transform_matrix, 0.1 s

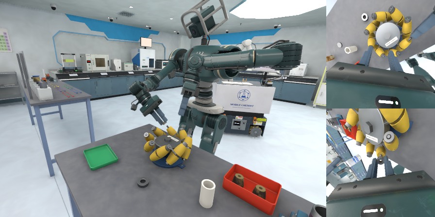R 442 176 135, -39 60 -70, 31 -63 -71, 19. L 433 299 216, 34 6 -94, -59 -76 -27, 45. Base. Camera 826 762 424, -52 -80 -31, -84 54 3
right matrix: 0.866 0.312 -0.390 0.442 0.496 -0.632 0.595 0.176 -0.060 -0.709 -0.703 0.135; gripper: 0.019
left matrix: 0.734 -0.587 0.342 0.433 -0.641 -0.765 0.063 0.299 0.225 -0.266 -0.937 0.216; gripper: 0.045
base: 0.000 0.000 0.000

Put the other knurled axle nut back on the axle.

right matrix: 0.863 0.317 -0.394 0.441 0.502 -0.630 0.593 0.178 -0.060 -0.709 -0.703 0.133; gripper: 0.009
